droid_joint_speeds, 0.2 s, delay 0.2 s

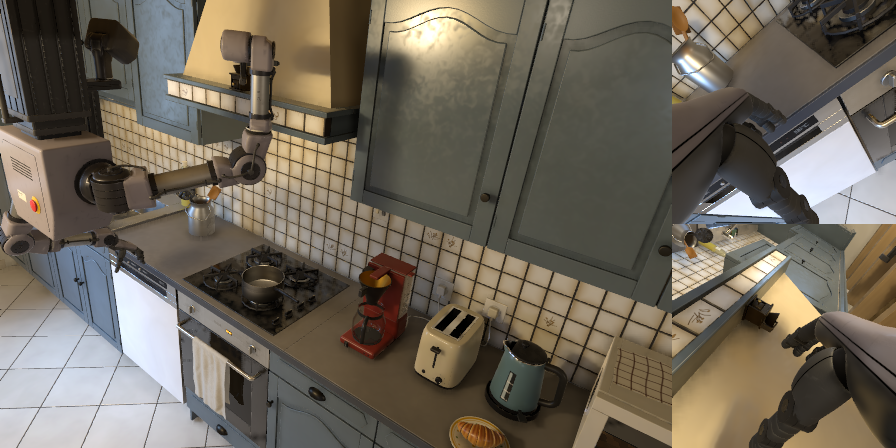R joints 96 31 85 -111 101 95, 498 -275 1906, 98 0 -17, 0 100 0, 96, tips 15 -12 123, 26 105 124, 5 106 125, -16 106 122, -40 102 103. L joints -20 18 98 15 -41 4, 362 375 984, 0 0 -100, -100 0 0, 96, tips 15 12 123, 26 -105 124, 5 -106 125, -16 -106 122, -40 -102 103. Torso joints 764. Base. Camera -505 -1310 2036, 75 52 -41, 60 -79 9

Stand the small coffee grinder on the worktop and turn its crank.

[0.01, 0.00, -0.01, 0.00, 0.00, -0.01, 0.00, 0.000, 0.000, 0.000, 0.000, 0.000, 0.000, 0.000, 0.000, 0.000, 0.000, 0.000, 0.000, 0.000, 0.000, 0.000, 0.01, -0.02, 0.00, -0.01, 0.00, -0.01, 0.00, 0.000, 0.000, 0.000, 0.000, 0.000, 0.000, 0.000, 0.000, 0.000, 0.000, 0.000, 0.000, 0.000, 0.000, 0.000, 0.000, -0.057, 0.262, 0.00]
